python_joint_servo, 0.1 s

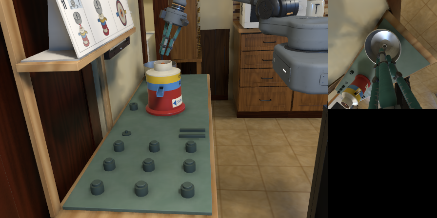R joints 59 -9 66 35 -3 87 -74, 569 -490 147, 35 14 -93, -10 -98 -18, 23. Torso joints 831. Camera 374 932 434, 14 -92 -38, -99 -12 -6
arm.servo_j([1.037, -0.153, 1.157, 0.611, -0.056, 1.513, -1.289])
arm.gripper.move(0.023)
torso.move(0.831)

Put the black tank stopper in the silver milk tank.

arm.servo_j([1.048, -0.169, 1.154, 0.654, -0.032, 1.458, -1.280])
arm.gripper.move(0.015)
